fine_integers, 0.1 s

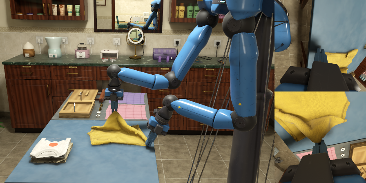R 557 -162 98, 0 -9 -100, 100 -6 0, 6. L 382 66 26, 42 0 -91, 91 0 42, 2. Base. Camera 473 1234 644, -3 -95 -30, -100 2 2
55680,-16220,9830,22412,21098,-933,588,38220,6635,2607,19836,19752,4420,189,0,0,0

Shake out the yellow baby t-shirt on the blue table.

55715,-17580,9075,22383,21463,-666,724,38225,6627,2601,19839,19762,4414,0,0,0,0
